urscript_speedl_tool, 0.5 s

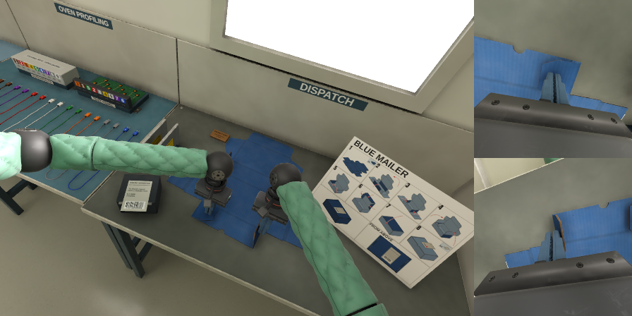R 182 746 369, -12 95 -28, -91 1 42, 3. L 8 785 448, -7 99 -15, -91 0 42, 2. Base. Camera 808, 10 74 66, 99 -13 0

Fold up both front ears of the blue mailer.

speedl(in_tool([-0.022, 0.092, 0.073, 0.00, -0.23, 0.00]), a=5) # right
rq_move(240) # right
speedl(in_tool([0.006, 0.042, -0.054, 0.00, 0.20, 0.00]), a=5) # left
rq_move(239) # left
set_base([0.000, 0.000, -0.002])
